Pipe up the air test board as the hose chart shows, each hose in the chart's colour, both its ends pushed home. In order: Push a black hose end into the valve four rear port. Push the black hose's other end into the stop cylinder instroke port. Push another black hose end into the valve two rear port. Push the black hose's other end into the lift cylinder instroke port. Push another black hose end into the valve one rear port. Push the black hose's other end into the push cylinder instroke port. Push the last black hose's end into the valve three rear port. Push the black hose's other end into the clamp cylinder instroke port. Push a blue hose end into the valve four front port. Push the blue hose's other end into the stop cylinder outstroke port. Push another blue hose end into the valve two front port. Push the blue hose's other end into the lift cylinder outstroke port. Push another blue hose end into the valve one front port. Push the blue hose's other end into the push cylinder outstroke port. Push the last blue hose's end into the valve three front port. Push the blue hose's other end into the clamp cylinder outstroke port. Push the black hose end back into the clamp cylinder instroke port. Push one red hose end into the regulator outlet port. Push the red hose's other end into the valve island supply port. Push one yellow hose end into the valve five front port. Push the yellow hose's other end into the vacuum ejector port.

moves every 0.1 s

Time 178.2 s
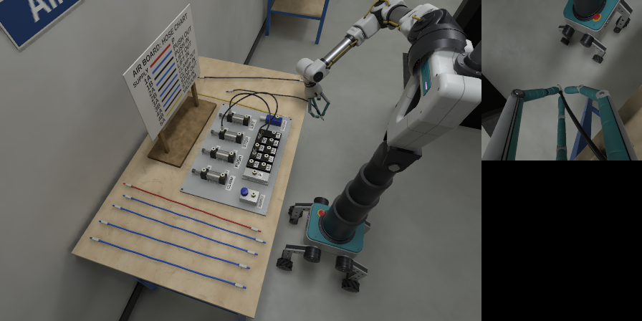C556 R607767507540591489413542526012t500487699i511507699m490506699e649644529

Rt500505500i497498500m504498500
Rt500506500i496497500m504497500
Rt500505500i496498500m504497500
Rt500501500i499500500m501499500
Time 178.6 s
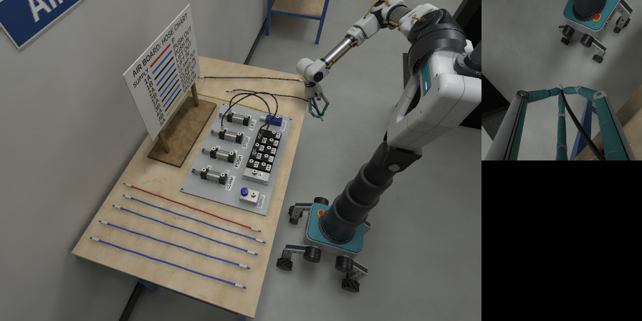C556 R607767507540591489413542526005t500492700i509505700m493504700e649644529

Rt500507497i493496497m507496497
Rm508495497
hold
hold
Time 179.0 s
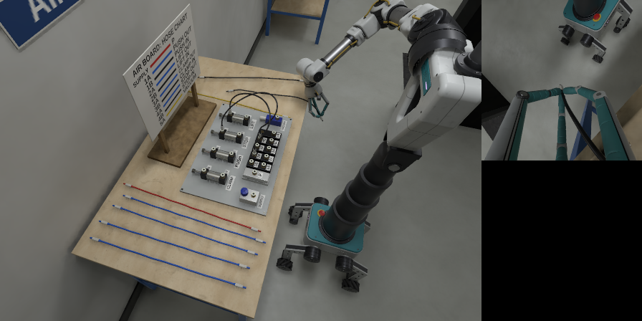C556 R607767507540591489413542526004t500493700i508505700m493504700e649644529

R499485499501498505500t500509497i490494496m510494496
R497469500502496510500
R495447501503493516500i489494496
R493433500503490520500m511493496
